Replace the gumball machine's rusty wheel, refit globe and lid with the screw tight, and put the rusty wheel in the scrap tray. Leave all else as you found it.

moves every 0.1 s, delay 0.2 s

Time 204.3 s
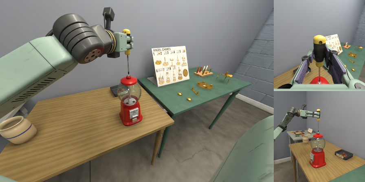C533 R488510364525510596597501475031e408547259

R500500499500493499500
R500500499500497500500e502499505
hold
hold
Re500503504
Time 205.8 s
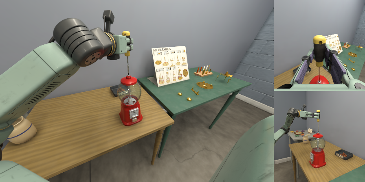C533 R487511364532510594595500468031e406559268

R500503501499520500500
R500503501500521501500
R500503501500521500500
R500503502499521500500
R500503502499521500500
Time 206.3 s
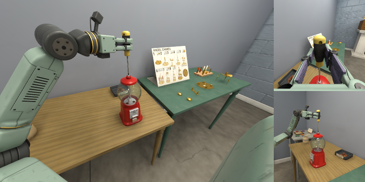C533 R487511365564510576577501436031e406575277

R500503501500521500500
R500503501500521500500
R501503502499520500500
R501503502499520500500
R501503502500521500500
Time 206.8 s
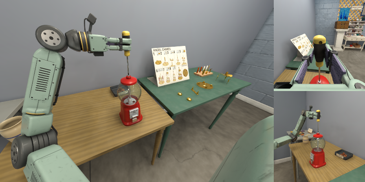C533 R486511365588510547547501412031e413582292

R501503501500521500500
R501503502500521500500
R501503502499521500500
R501503502499521500500
R501503501500519500500
